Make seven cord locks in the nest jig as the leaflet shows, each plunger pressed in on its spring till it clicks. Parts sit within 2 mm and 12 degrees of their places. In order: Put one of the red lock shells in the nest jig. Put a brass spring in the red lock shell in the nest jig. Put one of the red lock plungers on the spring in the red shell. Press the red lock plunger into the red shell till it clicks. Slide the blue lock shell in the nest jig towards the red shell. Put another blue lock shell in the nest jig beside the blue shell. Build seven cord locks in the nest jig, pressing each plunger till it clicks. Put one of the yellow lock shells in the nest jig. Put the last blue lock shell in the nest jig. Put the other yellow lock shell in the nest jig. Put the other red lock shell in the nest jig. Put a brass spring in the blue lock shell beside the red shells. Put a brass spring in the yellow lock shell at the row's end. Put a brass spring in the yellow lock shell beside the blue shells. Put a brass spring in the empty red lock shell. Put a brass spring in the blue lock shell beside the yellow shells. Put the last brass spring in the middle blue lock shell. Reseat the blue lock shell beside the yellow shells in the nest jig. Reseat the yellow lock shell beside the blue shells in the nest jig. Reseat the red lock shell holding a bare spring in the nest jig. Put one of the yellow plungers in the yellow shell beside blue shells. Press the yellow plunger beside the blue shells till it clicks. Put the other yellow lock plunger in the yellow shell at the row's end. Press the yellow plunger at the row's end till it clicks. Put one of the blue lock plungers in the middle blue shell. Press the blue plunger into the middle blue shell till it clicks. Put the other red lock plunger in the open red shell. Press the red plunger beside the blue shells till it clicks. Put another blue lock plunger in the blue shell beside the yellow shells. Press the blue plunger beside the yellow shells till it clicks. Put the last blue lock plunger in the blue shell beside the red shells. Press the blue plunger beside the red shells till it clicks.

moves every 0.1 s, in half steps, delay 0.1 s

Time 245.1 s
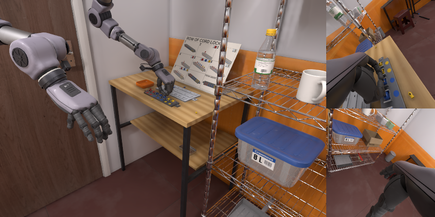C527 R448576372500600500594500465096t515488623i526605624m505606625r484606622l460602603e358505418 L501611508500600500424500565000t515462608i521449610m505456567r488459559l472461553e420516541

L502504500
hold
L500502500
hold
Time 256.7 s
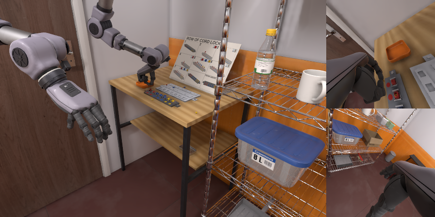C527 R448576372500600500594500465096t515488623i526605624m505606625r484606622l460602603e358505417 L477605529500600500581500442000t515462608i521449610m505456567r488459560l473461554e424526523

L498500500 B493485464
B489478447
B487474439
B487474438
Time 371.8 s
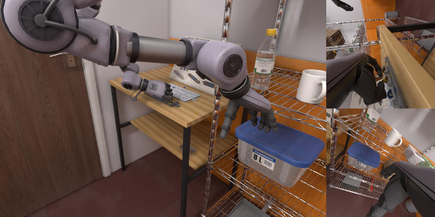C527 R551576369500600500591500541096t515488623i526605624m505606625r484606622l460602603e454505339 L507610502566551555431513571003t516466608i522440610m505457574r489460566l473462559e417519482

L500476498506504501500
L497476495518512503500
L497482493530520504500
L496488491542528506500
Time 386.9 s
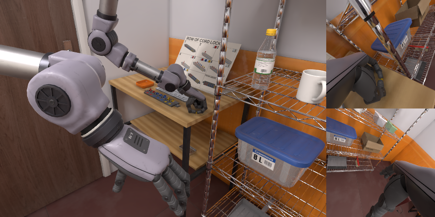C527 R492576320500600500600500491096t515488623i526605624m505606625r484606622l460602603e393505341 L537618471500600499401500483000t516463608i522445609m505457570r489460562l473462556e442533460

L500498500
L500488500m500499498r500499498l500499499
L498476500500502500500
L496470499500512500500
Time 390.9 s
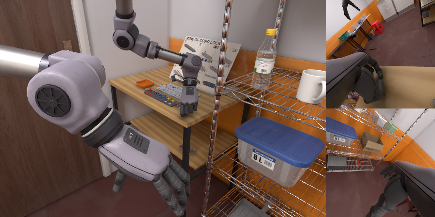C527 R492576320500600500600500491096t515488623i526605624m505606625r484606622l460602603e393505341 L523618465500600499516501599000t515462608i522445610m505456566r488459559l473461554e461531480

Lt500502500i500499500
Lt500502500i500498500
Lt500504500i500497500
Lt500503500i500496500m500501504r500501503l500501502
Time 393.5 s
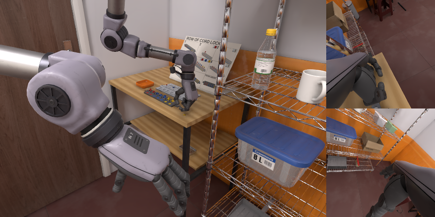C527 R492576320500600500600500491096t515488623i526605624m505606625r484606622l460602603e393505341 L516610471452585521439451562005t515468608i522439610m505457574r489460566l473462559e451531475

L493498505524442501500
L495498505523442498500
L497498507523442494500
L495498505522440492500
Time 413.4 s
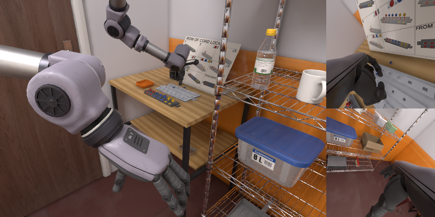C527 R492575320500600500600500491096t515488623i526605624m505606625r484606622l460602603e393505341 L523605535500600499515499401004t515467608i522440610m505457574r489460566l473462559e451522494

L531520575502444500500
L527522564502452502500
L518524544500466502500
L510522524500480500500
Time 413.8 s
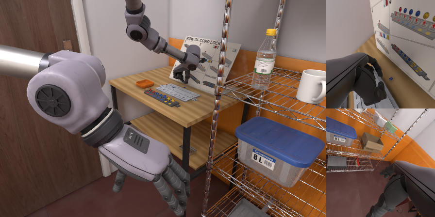C527 R492575320500600500600500491096t515488623i526605624m505606625r484606622l460602603e393505341 L529609549500600499551500414004t515467608i522440610m505457574r489460566l473462559e473525494

L502518511
L500510502502498500500
hold
hold
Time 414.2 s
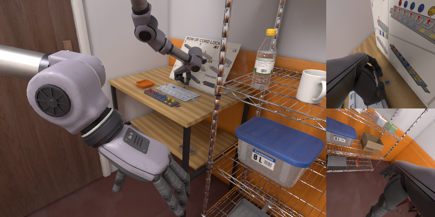C527 R492576320500600500600500491096t515488623i526605624m505606625r484606622l460602603e393505341 L529612552500600500555500417004t515467608i522440610m505457574r489460566l473462559e482525492

hold
L504508503500498500500
L505518505
L507520503
L504520503
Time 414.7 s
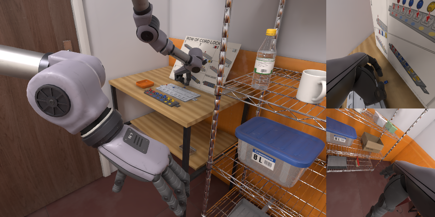C527 R492576320500600500600500491096t515488623i526605624m505606625r484606622l460602603e393505341 L530614552500600500556500417004t515467608i522440610m505457574r489460566l473462559e485526490

L502516500
L500514498
L500510500
hold
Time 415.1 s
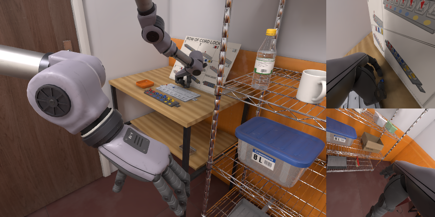C527 R492575320500600500600500491096t515488623i526605624m505606625r484606622l460602603e393505341 L531618552500600500556500417004t515467608i522440610m505457574r489460566l473462559e489526488

L500502500
hold
Lt500496500i500504500
Lt500495500i499505500
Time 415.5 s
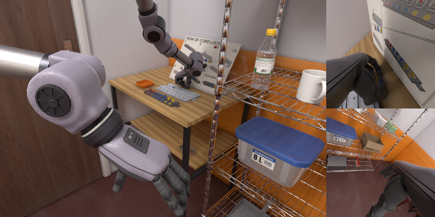C527 R492576320500600500600500491096t515488623i526605624m505606625r484606622l460602603e393505341 L530618552500600500556500417004t515467608i522440610m505457574r489460566l473462559e490526487

hold
Lt500497500i499505500
Lt500497500i499505500
Lt501500499i500502499
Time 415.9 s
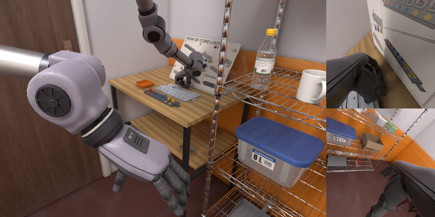C527 R492576320500600500600500491096t515488623i526605624m505606625r484606622l460602603e393505341 L530618552500600500556500417000t515463609i522445610m505457574r489460566l473462559e490526487

Lt501499498i500502498m500500497r500500497l500500498
hold
Lt501496498i500504498m500500497r500500497l500500497
Lm500500497r500500497
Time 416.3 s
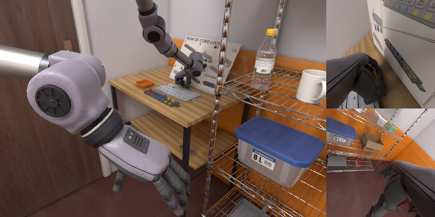C527 R492576320500600500600500491096t515488623i526605624m505606625r484606622l460602603e393505341 L530618552500600500556500417000t516463607i522446609m505457571r489460563l473462558e490526487

Lm500500497l500500498
Lt500496499m500500497r500499497l500499498
Lm500500497
L500494502
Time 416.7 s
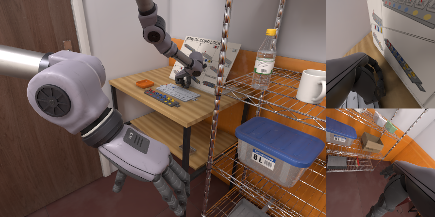C527 R492576320500600500600500491096t515488623i526605624m505606625r484606622l460602603e393505341 L530618552500600500556500417000t515463608i521446610m505456568r488459560l473462555e490526487

L500482502
L501476496498504502500
L502476488491512504500
L502482480484520507500
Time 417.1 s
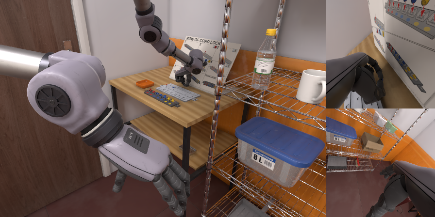C527 R492576320500600500600500491096t515488623i526605624m505606625r484606622l460602603e393505341 L530615552499600499554499416000t515462608i521446610m505456566r488459559l473461554e487526489

L502484478480526508500
L502488476478530508500
L503492474476530508500
L503494472476532508500
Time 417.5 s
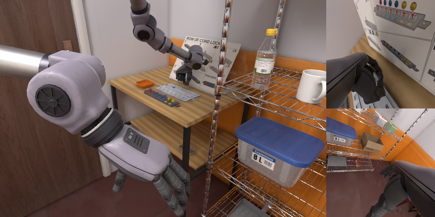C527 R492576320500600500600500491096t515488623i526605624m505606625r484606622l460602603e393505341 L531612546492599486538490408000t515462608i521446610m505456566r488459559l473461554e480525493

L503494474478532508500
L505496472478532506500
L505496472478532506500
L503496474479532504500
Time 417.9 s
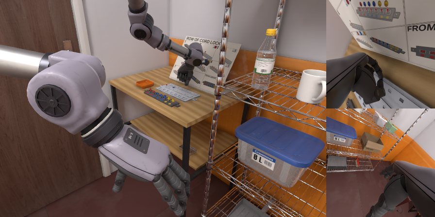C527 R492576320500600500600500491096t515488623i526605624m505606625r484606622l460602603e393505341 L531611540482595473517476404000t515462608i521446610m505456566r488459559l473461554e477524495

L503496474479532504500
L503498472479534504500
L506498471481534503500
L504498470481534503500
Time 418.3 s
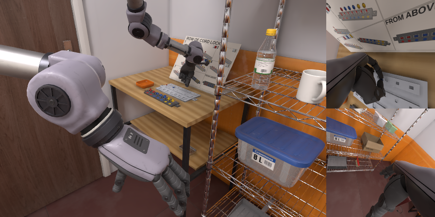C527 R492576320500600500600500491096t515488623i526605624m505606625r484606622l460602603e393505341 L531610534471589465495463407000t515462608i521446610m505456566r488459559l473461554e475523497

L503498472481534503500
L503498472482534501500t501497500l500500499
L503498472482534499500
L501500472482534499500
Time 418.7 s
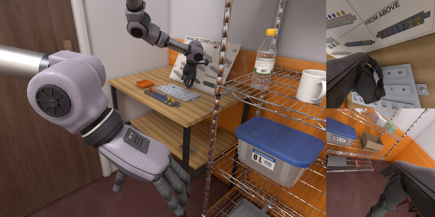C527 R492576320500600500600500491096t515488623i526605624m505606625r484606622l460602603e393505341 L532609528461584463473451417000t515462608i521446610m505456566r488459559l473461554e473522498

L504500470484536499500
L506500471484536499500
L504500470484536497500
L504498470484534497500
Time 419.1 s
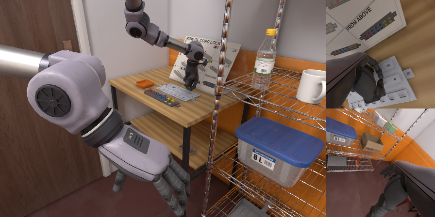C527 R492576320500600500600500491096t515488623i526605624m505606625r484606622l460602603e393505341 L532609522452580464453442433000t515462609i521446610m505456566r488459559l473461554e472522498

L502500470484534497500
L502500470485536495500
L502500468485536495500
L502500470485536493500
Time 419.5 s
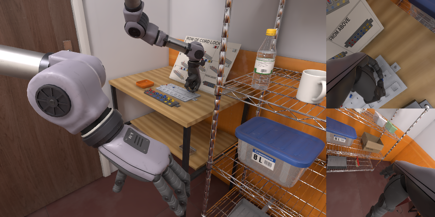C527 R492576320500600500600500491096t515488623i526605624m505606625r484606622l460602603e393505341 L532609515446578469437438454000t515462609i521446610m505456566r488459559l473461554e471522498

L504500470487536493500
L502500470487536492500
L502500468487536492500
L501500476489528494500
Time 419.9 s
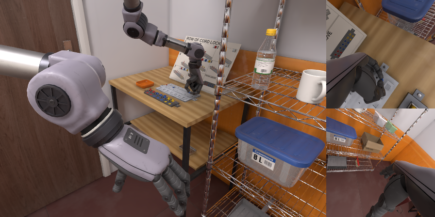C527 R492576320500600500600500491096t515488623i526605624m505606625r484606622l460602603e393505341 L532609509443578476425438478000t515462609i521446610m505456566r488459559l473461554e470522497

L500500488
hold
L500500500
hold
L500500492496508497500
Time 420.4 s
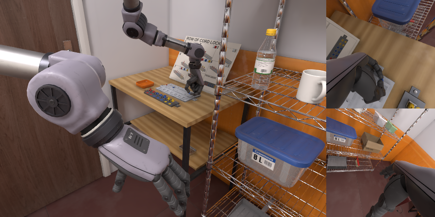C527 R492576320500600500600500491096t515488623i526605624m505606625r484606622l460602603e393505341 L532609507442579479422439487000t515462609i521446610m505456566r488459559l473461554e469522497

L501500482493522493500
L501500472490532490500
L500502469488536490500
L500502467488536488500
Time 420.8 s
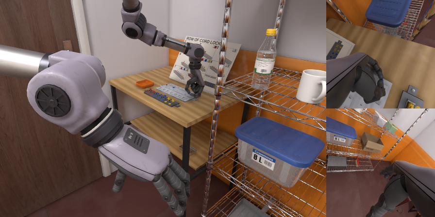C527 R492576320500600500600500491096t515488623i526605624m505606625r484606622l460602603e393505341 L533609503443581484418443504000t515462609i521446610m505456566r488459559l473461554e468523497

L502500470490534486500
L500500469490534486500
L500502469488536486500
L500502469488534486500
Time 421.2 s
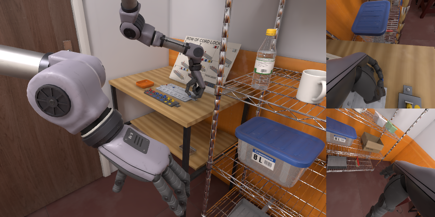C527 R492576320500600500600500491096t515488623i526605624m505606625r484606622l460602603e393505341 L533609498447585491417451526000t515462609i521446610m505456566r488459559l473461554e466523496

L500502469491534484500
L498502469491534484500
L498502467491534482500
L498502469491532482500
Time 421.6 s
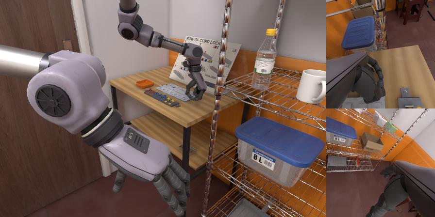C527 R492576320500600500600500491096t515488623i526605624m505606625r484606622l460602603e393505341 L533610491457590498423464552000t515462609i521446610m505456566r488459559l473461553e464524495

L497502471491532482500
L499504471492534480500
L499504471494532480500
L498506469494532480500
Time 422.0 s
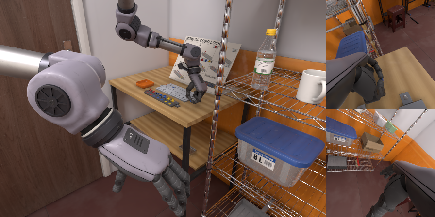C527 R492576320500600500600500491096t515488623i526605624m505606625r484606622l460602603e393505341 L533611486468595501432476569000t515462609i521446610m505456566r488459559l473461553e462524494

L498506469492530480500
L497508471492532478500
L497510473494532477500
L497510473494528478500
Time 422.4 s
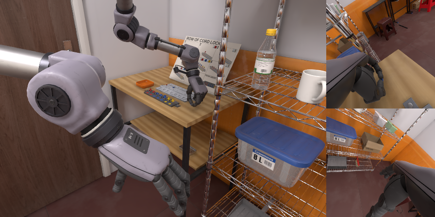C527 R492576320500600500600500491096t515488623i526605624m505606625r484606622l460602603e393505341 L533612479483599502447489584000t515462609i521446610m505456566r488459559l473461553e460525492

L498512477495522481500
L499514484497518485500
L498514487498512489500
L500514492497506493500
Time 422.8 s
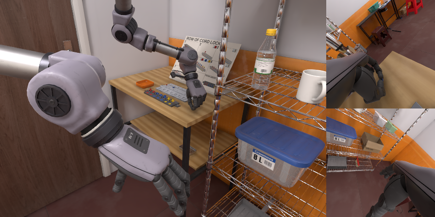C527 R492576320500600500600500491096t515488623i526605624m505606625r484606622l460602603e393505341 L533615475497600501462498592000t515462609i521446610m505456566r488459559l473461553e459526490

L500514498498502498500
L500512500
L502508500
L500506500t501499499i500502498
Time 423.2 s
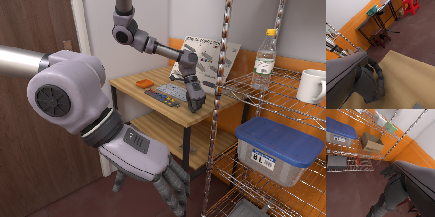C527 R492576320500600500600500491096t515488623i526605624m505606625r484606622l460602603e393505341 L533618473500600500464500593000t515462609i521446610m505456566r488459559l473461553e460527488

Lt500501500i500501500
Li500499500
hold
Lt500501500i500498500
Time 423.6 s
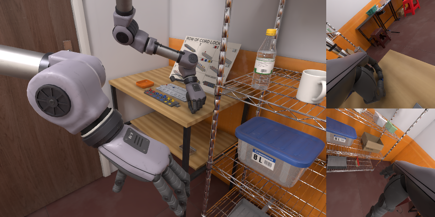C527 R492576320500600500600500491096t515488623i526605624m505606625r484606622l460602603e393505341 L533618473500600500464500593000t515463608i522445610m505456566r488459559l473461553e460527488

Lt500502500i500498500
Lt500505500i501495500
hold
Li500497500
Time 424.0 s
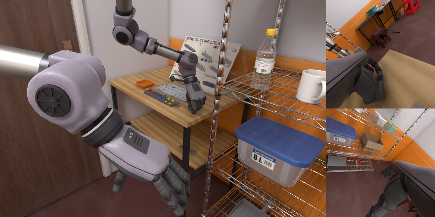C527 R492576320500600500600500491096t515488623i526605624m505606625r484606622l460602603e393505341 L533618473500600500464500593000t515465608i522443610m505456566r488459559l473461553e460527488

hold
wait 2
L498488500500498502500
L498476500501496504500t500501500i500499500m500500501r500500501l500500501
L495472503504484513500t501500500m500500504r500501504l500501503
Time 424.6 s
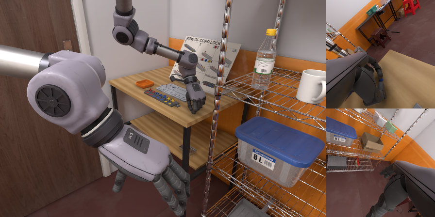C527 R492575320500600500600500491096t515488623i526605624m505606625r484606622l460602603e393505341 L533617473499600500463500593005t515468608i522440610m505456566r488459559l473461554e459526489

L491476502506472523500m500500506r500501505l500501504
L487482502509458530500m500500506r500501505l500501504
L487486502512452533500m500500504l500500503
L488488500512446535500
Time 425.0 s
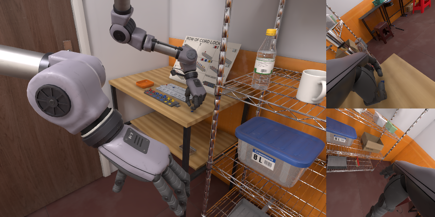C527 R492576320500600500600500491096t515488623i526605624m505606625r484606622l460602603e393505341 L531612474485599502448490585005t516468608i522439610m505457572r489460564l473462557e457526489

L488490500512442533500m500500501r500500501l500500501
L487494502515442529500m500500501
L488496500515442527500
L492496500516440523500
